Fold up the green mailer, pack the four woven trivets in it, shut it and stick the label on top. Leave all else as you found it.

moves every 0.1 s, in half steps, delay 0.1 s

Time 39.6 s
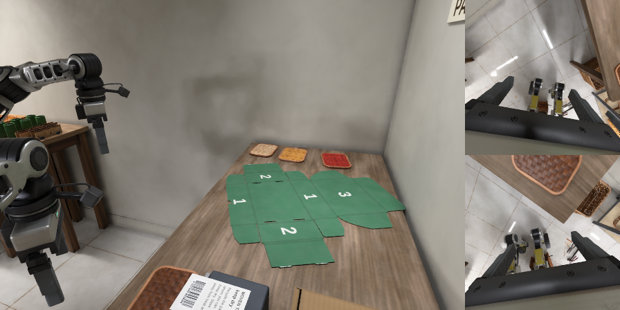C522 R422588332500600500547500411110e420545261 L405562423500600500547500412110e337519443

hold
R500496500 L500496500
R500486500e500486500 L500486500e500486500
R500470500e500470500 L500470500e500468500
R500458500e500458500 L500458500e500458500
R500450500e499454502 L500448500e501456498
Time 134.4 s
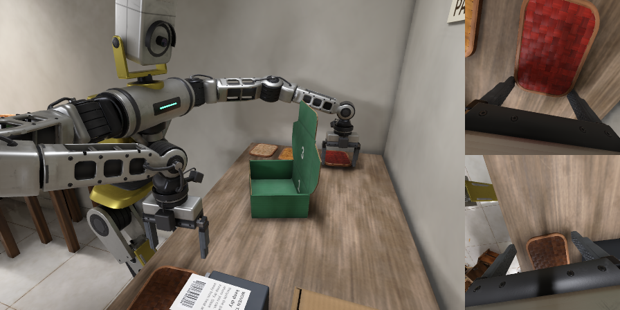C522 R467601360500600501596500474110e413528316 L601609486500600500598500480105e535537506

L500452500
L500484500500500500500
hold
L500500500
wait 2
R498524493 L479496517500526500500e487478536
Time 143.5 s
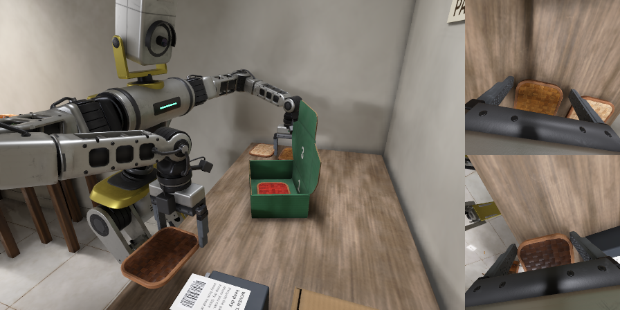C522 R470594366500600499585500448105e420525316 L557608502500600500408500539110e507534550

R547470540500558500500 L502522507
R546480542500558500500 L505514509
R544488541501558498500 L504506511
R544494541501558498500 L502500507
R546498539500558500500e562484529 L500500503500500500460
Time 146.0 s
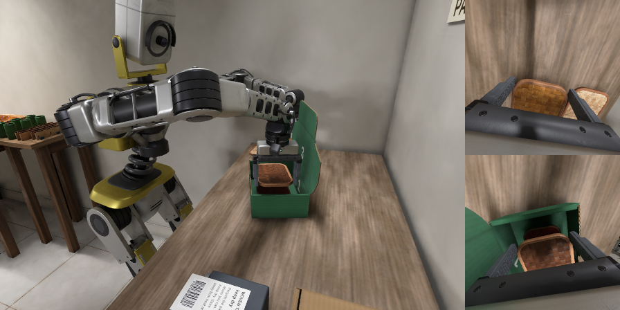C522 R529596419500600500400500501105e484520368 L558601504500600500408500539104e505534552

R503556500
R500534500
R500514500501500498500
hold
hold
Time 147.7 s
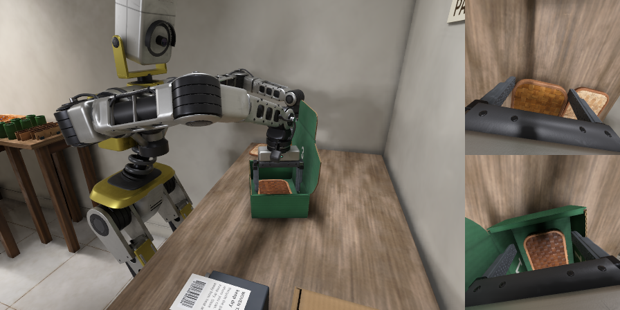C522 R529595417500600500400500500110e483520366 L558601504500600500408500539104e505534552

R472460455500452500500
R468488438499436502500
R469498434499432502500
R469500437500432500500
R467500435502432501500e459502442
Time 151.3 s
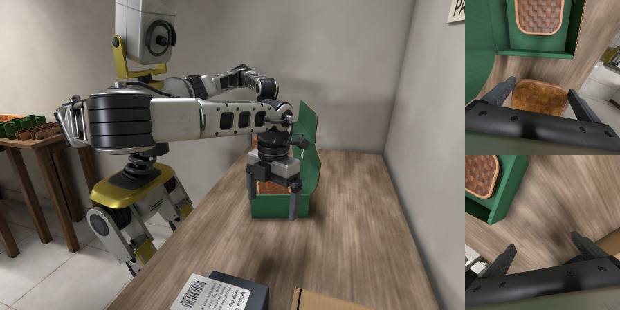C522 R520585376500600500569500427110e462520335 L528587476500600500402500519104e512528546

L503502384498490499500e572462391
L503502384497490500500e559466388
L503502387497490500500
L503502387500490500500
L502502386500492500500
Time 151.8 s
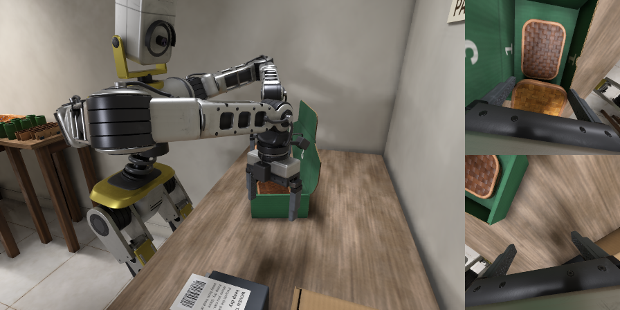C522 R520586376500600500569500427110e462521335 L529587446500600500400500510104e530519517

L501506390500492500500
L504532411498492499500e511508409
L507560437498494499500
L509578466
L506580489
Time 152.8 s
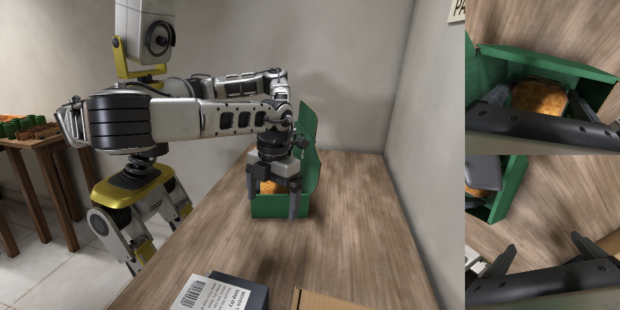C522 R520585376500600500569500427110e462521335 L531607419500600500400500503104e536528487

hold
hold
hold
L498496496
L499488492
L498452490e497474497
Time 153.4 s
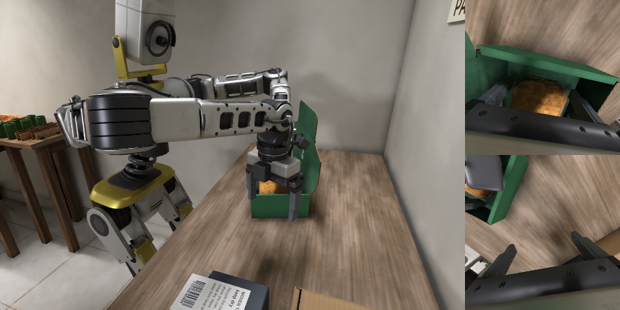C522 R520585376500600500569500427110e462521335 L530607419500600500400500503110e536528487

L497416495500498500500e494452508
L494410513500486500500e491446524
L491428537500470500500e492460545
R500500500 L493458563500450500500e493478566
L496484582500436500500e491488582
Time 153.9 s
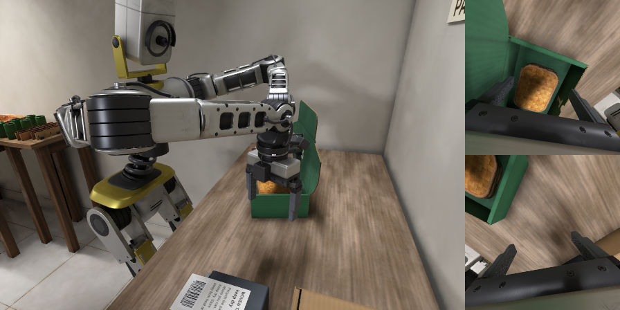C522 R520586376500600500569500427110e462521335 L529588423501600499401501487110e535518492

L497498590502432501500e486494588
L496500589500432503500e480498589
L494500590500430500500
L494500590500430500500
L496500589502430501500
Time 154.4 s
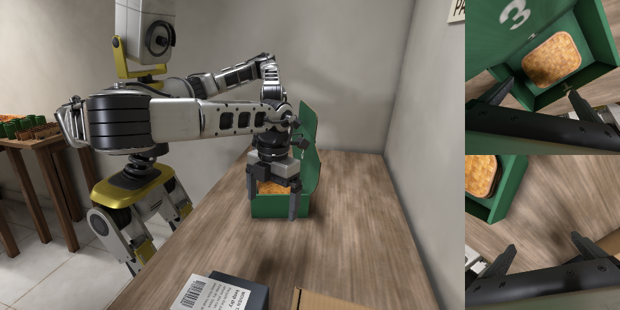C522 R520586376500600500569500427110e462521335 L528587447501600499428500430110e530517515

L498498588502430501500
L497498590500430500500
L496500589500430500500
L496500589502432501500
L497498590502432501500
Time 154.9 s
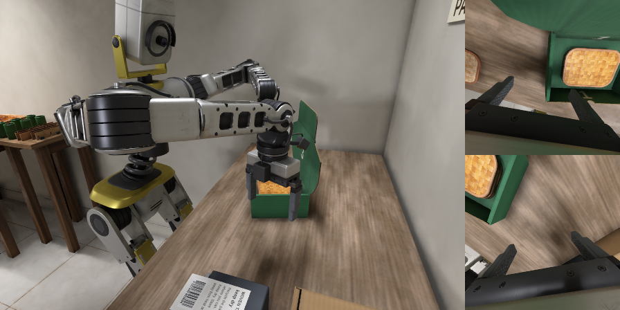C522 R520586376500600500569500427110e462521335 L527587473500600499492500400110e513526544

L496500589500430500500
L496500589501430498500
L496506589502432501500
L497514590502432501500e410564538
L498528588500430500500e407562530
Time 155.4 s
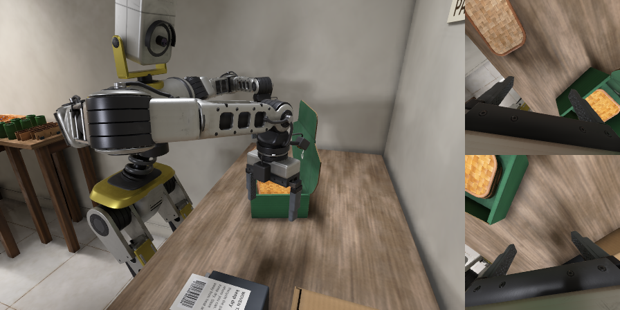C522 R520586376500600500569500427110e462521335 L525588498500600500554500416110e489542560

L498542586500432500500e410554520
L495556586502432501500e413544512
L496558579503438500500e423534507
L497538549503462500500
L499514517
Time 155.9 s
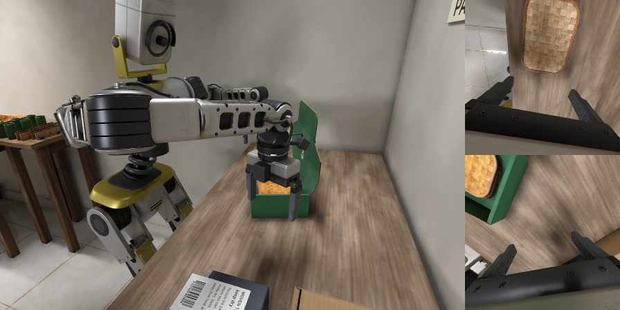C522 R520586376500600500569500427110e462521335 L524600517500600500590500456110e470552563

hold
L501498498500500500500
hold
hold
L500500500
hold
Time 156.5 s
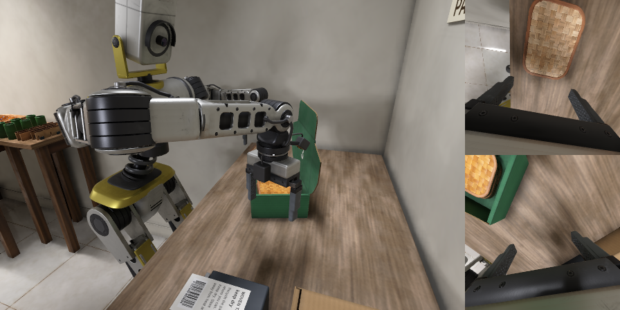C522 R520586376500600500569500427110e462521335 L524601518500600500591500458110e469552563

L500504500
L503524503
L508546506
L507550508e494506501
L503540505e498506499
L503530505498500499500
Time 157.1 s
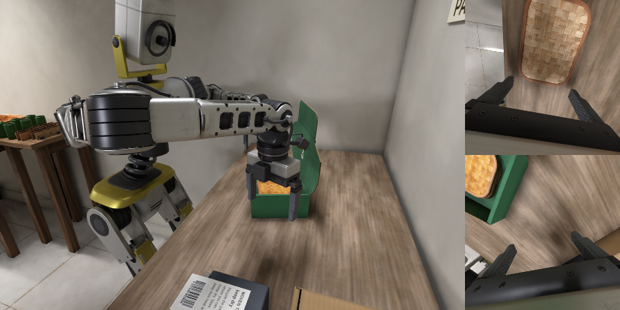C522 R520586376500600500569500427110e462521335 L525609519500600500591500458110e468552563

L502522507
L502512510
L505506509
L505502507
hold
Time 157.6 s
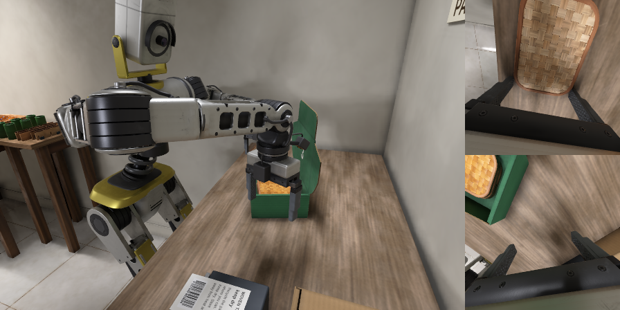C522 R520586376500600500569500427110e462521335 L526613521500600500591500458110e468552563

hold
L500500500500498500460
L500500500500498500460
L500500500500500500460
L500500500500500500490
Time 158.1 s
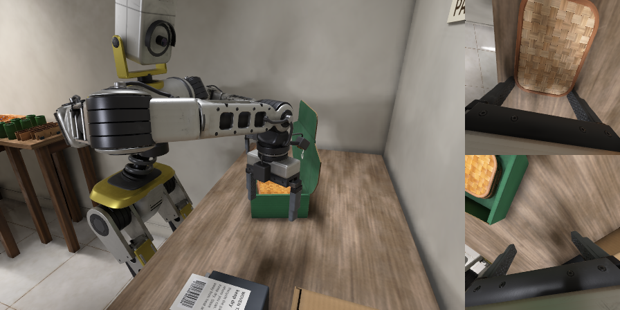C522 R520586376500600500569500427110e462521335 L527613521500600500591500458104e468552563

L500500500500500500490
L500500500500500500490
L500498500
L500486500
L500472500
L500448500
L499434502e501504498
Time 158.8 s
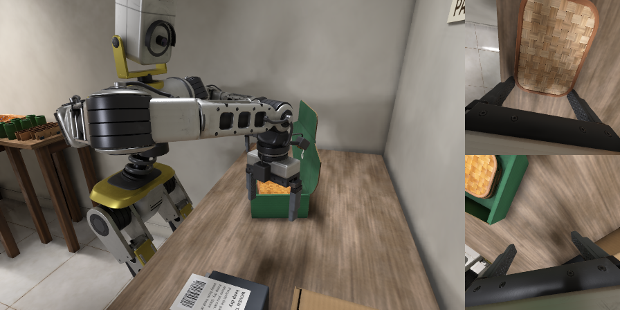C522 R520586376500600500569500427110e462521335 L527607521500600499591499458104e467552563

L500452500e501508498
L500482500
hold
hold
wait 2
L500502500
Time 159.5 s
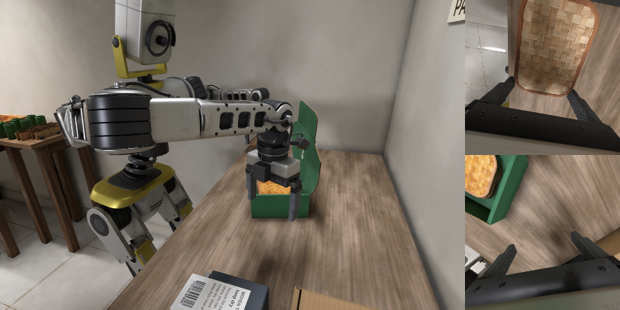C522 R520586376500600500569500427110e462521335 L526601521500600499591500458104e468553563

hold
hold
hold
L498494496500526500500
L496490492500550500500
L496488489500560500500e507494501
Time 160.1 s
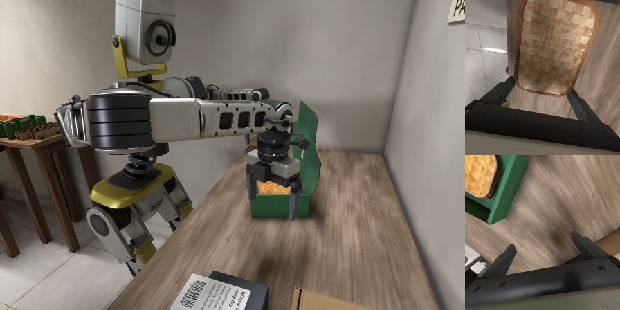C522 R520586376500600500569500427110e462521335 L526601521500600499585500447104e468552563

L496488489500560500500e504498501
L495488491500560500500e506496499
L495488491501560498500e506494499
L495488491501560498500e506496499
L495488491502560501500e507496501
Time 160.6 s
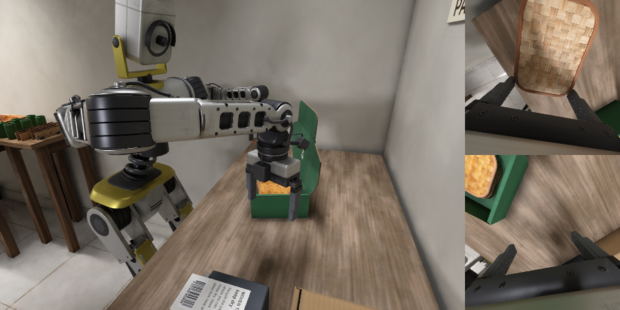C522 R520586376500600500569500427110e462521335 L525598518500600500543499410104e469551563

L493488489502560501500e507496501
L494488488500560500500e504496501
L495488491500560500500e504496501
L496488489500560500500e507494501
L494488488500560500500e508496499
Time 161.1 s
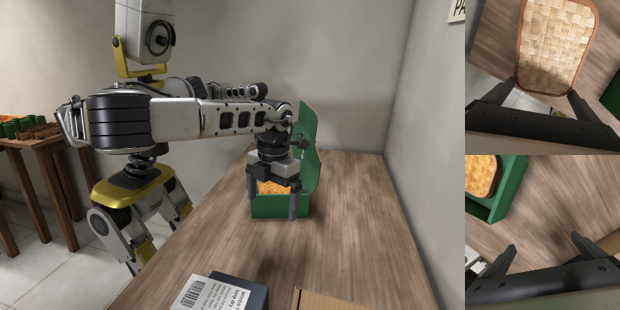C522 R520586376500600500569500427110e462521335 L524595515500600500494500400104e470550563

L496488486500560500500e506496502
L496488486500560500500e511496499
L494488485500560500500e511496499
L495488483500560500500e514494498
L499488482500560500500e520492498
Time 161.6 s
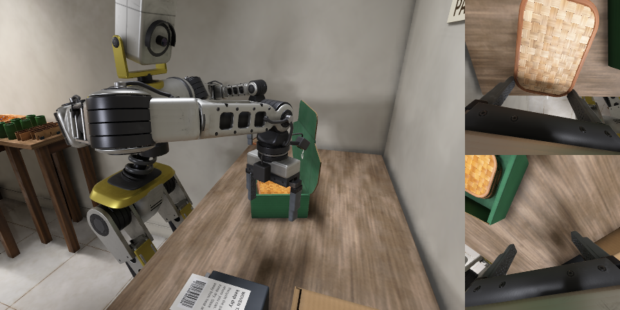C522 R520586376500600500569500427110e462521335 L522592512500600500442500419104e473549563

L503488477500560500500
L505488471498560499500
L508488452498558499500
L508490429500554500500
L507492405500546500500
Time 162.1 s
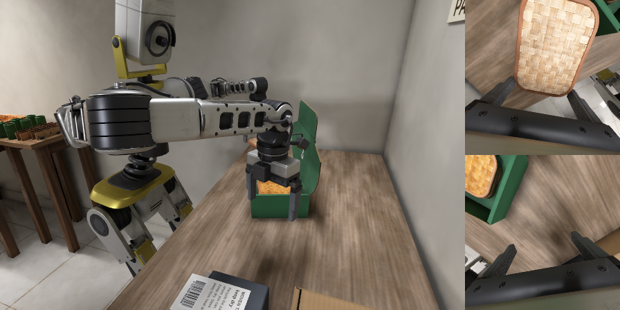C522 R520585376500600500569500427110e462521335 L523588504500600500407500462104e481544562

L503494387500536500500
L501496383498524499500
L503500387497518500500e605438417
L509502392497514500500e592440407
L518504394498512499500
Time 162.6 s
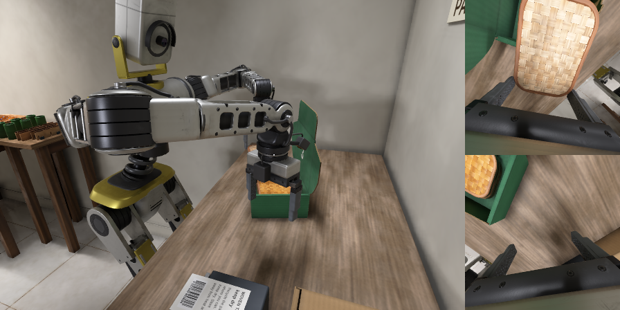C522 R520586376500600500569500427110e462521335 L524587476500600501400500493104e511528546

L528522392498510499500
L534544397497510500500
L526564436
L513572477
L506558499498498499500
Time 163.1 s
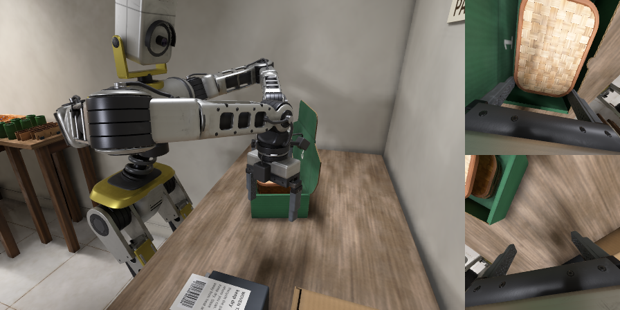C522 R520586376500600500569500427110e462521335 L530596450500600501400500504104e529523520

L504536501
L502516501
L502504501500500500510
L502500501
hold
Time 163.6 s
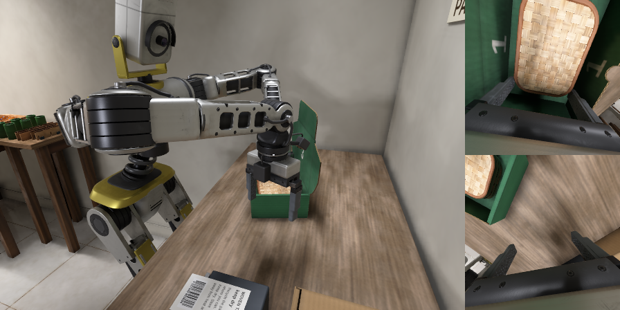C522 R520586376500600500569500427110e462521335 L531605450500600500400500503110e531527519

L500496503
L499488507
L500464510e491480518
L498438509e488470518
L495426506e487468513
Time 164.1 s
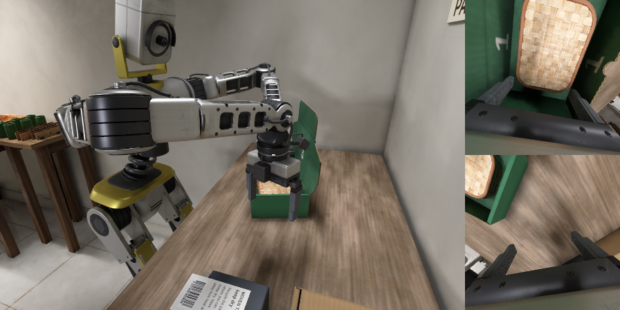C522 R520586376500600500569500427110e462520335 L531600452500600500400500503110e529524522

R503496503500496497480 L493430502500496500460
R520472516499484479500 L497456497494474495460
R539446531497470459500 L504486495489448491460
R547432540496464451500e484468497 L507500495486436489466
R547430543494462449500 L508504496486434489500
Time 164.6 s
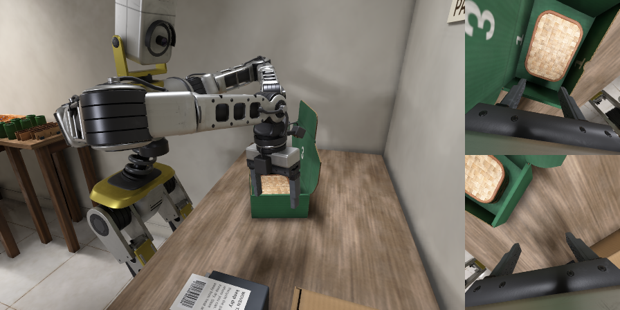C522 R525578381520598500577484439090e460516334 L531588452505600495403504477050e526521526

R546428542494462449500 L508502496486434489500
R545428543494462449500 L508502496484434487500e496494502
R545428543494462449500 L508502496486434486500e500494500
R543428545496462451500 L507502498487436487500e504498495
R543426545496462451500 L507502498486436489500
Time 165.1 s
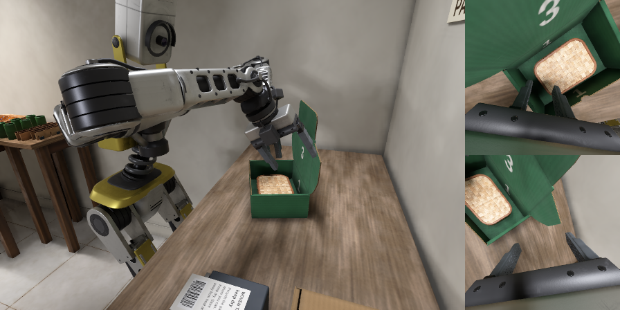C522 R536561391558581508578448466090e457513333 L533588451521597490430508429040e526520527

R542426547496462451500 L508500499484434487500
R541424545496462448500e497506495 L507500498484434487500
R536430542498466452500 L506502499486438489500
R522456528498478470500 L504502501492460494500
hold
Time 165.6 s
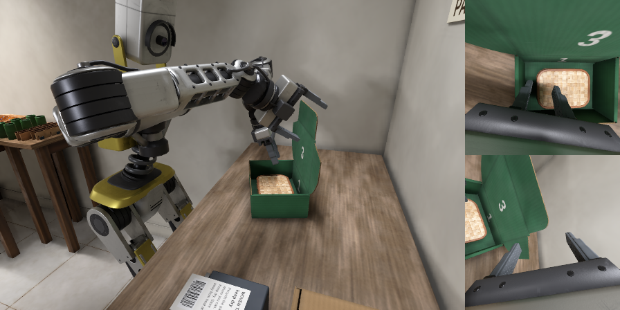C522 R547541404582549530553416492090e456514332 L534589450536593495482501402040e528521522

hold
hold
hold
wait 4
B496500505
B485500518
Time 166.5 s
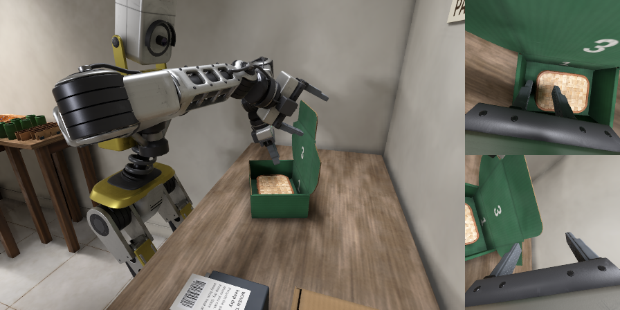C522 R548539405583545533550414494090e456515332 L535589451537593496488500401040e528521521

R499500502 L499498502498500499500 B473499531
R496498505 B470499534
B479500524
hold
hold
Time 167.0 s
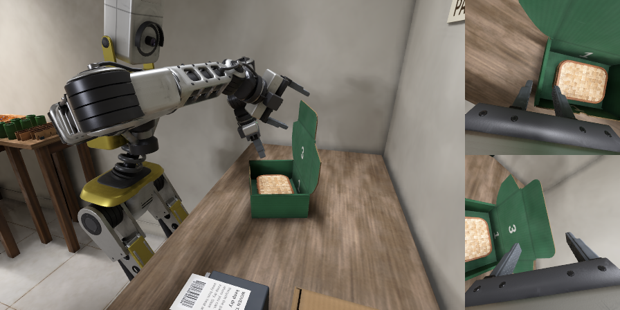C522 R540539421580545540550413499090e456515339 L523588465538592499497500400040e511521535

R503502497
hold
hold
hold
R529522515 L508526499
